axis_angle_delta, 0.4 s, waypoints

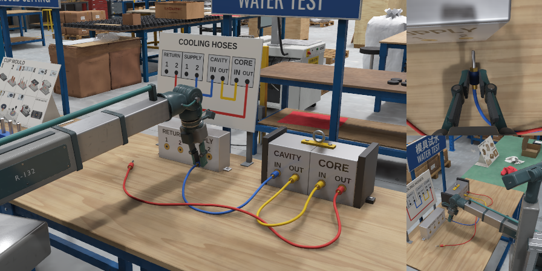R 348 725 61, 8 25 -97, 96 -28 1, 17. Base. Camera 812 -577 610, -31 90 -32, 95 32 -1

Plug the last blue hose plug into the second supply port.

position: -0.9 0.5 0.0; rotation: 0.53 0.57 0.63 0.6; gripper: 0.0
base: 0.0 0.0 0.0
